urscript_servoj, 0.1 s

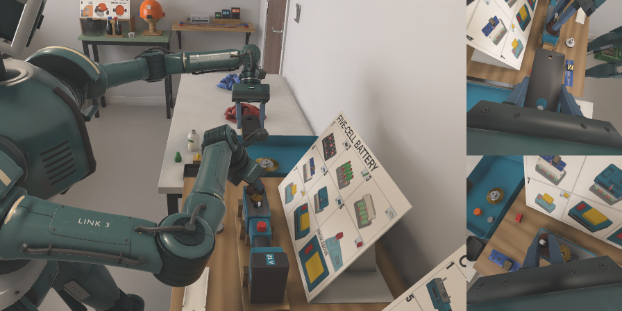R joints 73 1 -83 84 -133 69 46, 505 157 971, 46 38 -80, 64 -77 0, 17. L joints 75 62 -65 69 -66 94 -81, 507 368 1037, 0 -57 -82, -100 0 0, 57. Torso joints 430. Base. Camera 390 -604 1511, 6 86 -51, 100 -5 4
servoj([1.2781, 0.0170, -1.4419, 1.4737, -2.3170, 1.1961, 0.7957]) # right
rq_move(215) # right
servoj([1.3077, 1.0741, -1.1379, 1.2033, -1.1590, 1.6413, -1.4196]) # left
rq_move(123) # left
set_torso([0.430])
set_base([0.000, 0.000, 0.0000])

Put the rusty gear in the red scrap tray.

servoj([1.2759, 0.0106, -1.4475, 1.4647, -2.3159, 1.1969, 0.7930]) # right
rq_move(255) # right
servoj([1.3085, 1.0725, -1.1378, 1.1986, -1.1588, 1.6433, -1.4219]) # left
rq_move(146) # left
set_base([0.000, 0.000, 0.0001])
